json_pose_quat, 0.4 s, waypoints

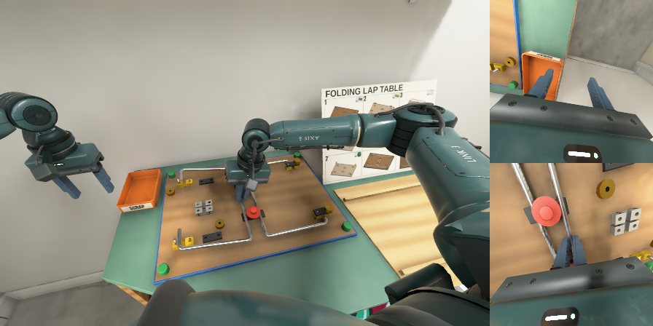R 442 -130 32, 1 19 -98, 10 98 19, 8. L 522 232 109, 0 -1 -100, 9 100 -1, 66. Base. Head -19 41. Camera 109 -27 468, 71 -24 -66, -32 -95 0
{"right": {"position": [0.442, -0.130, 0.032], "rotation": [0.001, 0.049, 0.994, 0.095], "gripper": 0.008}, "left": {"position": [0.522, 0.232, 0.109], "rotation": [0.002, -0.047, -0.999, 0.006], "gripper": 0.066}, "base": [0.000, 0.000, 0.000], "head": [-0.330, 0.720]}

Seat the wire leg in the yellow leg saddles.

{"right": {"position": [0.441, -0.139, 0.032], "rotation": [-0.003, 0.050, 0.998, 0.029], "gripper": 0.000}, "left": {"rotation": [-0.001, -0.052, -0.999, 0.004], "gripper": 0.065}}
